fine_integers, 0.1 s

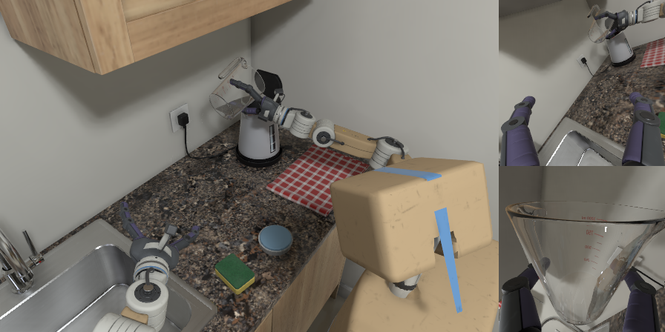R 689 -361 299, 93 27 26, 34 -31 -89, 101, tips 0 -60 147, 0 57 147. L 501 114 258, 69 -70 -17, -68 -55 -49, 126, tips 0 81 142, 0 -81 143. Camera 13 416 829, 49 -61 -62, -79 -61 -1
68947,-36128,29915,-13166,6202,-14246,10090,0,-6006,14688,0,5744,14736,50118,11398,25801,18072,-13856,19015,12610,0,8137,14201,0,-8097,14261

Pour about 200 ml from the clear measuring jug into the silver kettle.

69023,-35490,29008,-14476,5195,-14952,8587,0,-2353,14538,0,-98,13644,50119,11391,25798,18067,-13843,19020,12610,0,8140,14200,0,-8119,14203
